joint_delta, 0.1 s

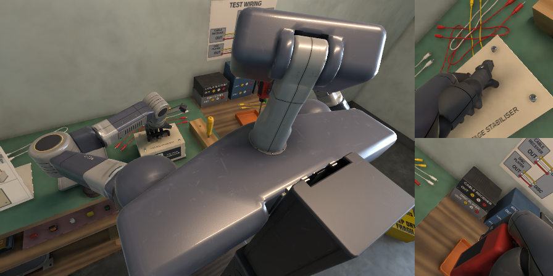R joints 84 80 -46 112 82 -100 19, 397 -374 320, 0 0 -100, 100 0 0, 36, tips 19 13 124, 22 65 127, 5 63 127, -12 55 121, -28 56 109. L joints 31 84 -91 100 67 -83 65, 454 74 125, -33 4 -94, -94 9 33, 0, tips 65 -95 80, 23 -65 96, 5 -67 101, -13 -63 97, -33 -107 100. Torso joints 527. Base. Camera -118 230 789, 57 -38 -73, -48 -87 8

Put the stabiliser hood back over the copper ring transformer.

R500501501500502499500485t500536491i498477491m500489496r500500500 L505501500509497499503500t500500500i500500499m500500499r500501499l500500500 B500500500
